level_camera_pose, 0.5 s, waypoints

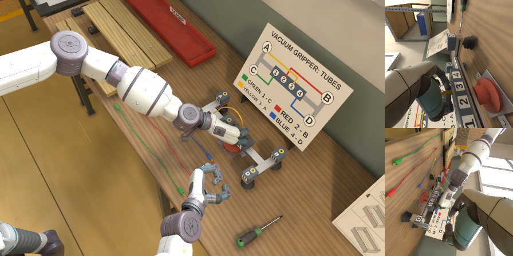R 105 997 481, 84 41 37, -36 -8 93, 9, tips 24 37 133, 26 79 135, 8 54 93. L 196 1111 750, 64 53 55, -70 12 70, 0, tips 23 -43 132, 30 -70 135, 9 -56 78. Camera 1229, 0 83 56, 100 0 0
R526749370584541537464492593009t500500500i500500500m500500500 L549778437564553555430512570000t500500500i500500500m500500500

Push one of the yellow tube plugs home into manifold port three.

R527749370584541537464492593009 Lt500501500i500499500m500501500
